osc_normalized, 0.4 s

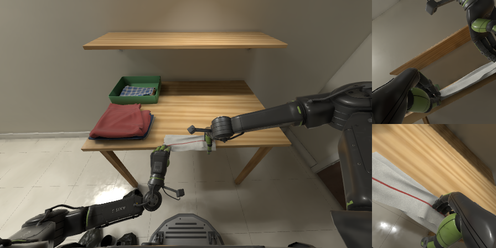R 453 -108 22, -15 0 -99, 99 -2 -15, 68, tips 15 5 125, 21 88 125, 4 88 125, -13 88 121, -28 91 109. L 436 86 8, 87 -13 -47, -47 -2 -88, 0, tips 15 -38 126, 22 -52 126, 4 -50 127, -13 -47 122, -28 -49 110. Base. Head 0 46. Camera 102 0 533, 70 0 -72, 0 -100 0

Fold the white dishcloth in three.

[0.000, 0.000, 0.000, 0.000, 0.000, 0.000, -0.43, 0.000, 0.000, 0.000, 0.007, 0.003, -0.007, 0.006, -0.001, -0.005, 0.000, 0.000, 0.000, 0.000, 0.000, 0.000, -0.001, 0.001, 0.008, 0.000, 0.015, 0.000, 1.00, 0.003, -0.027, -0.016, -0.002, 0.014, -0.008, 0.000, 0.008, -0.004, 0.000, 0.000, 0.000, 0.000, 0.000, 0.000, 0.000, 0.000, 0.000, 0.000, 0.000]
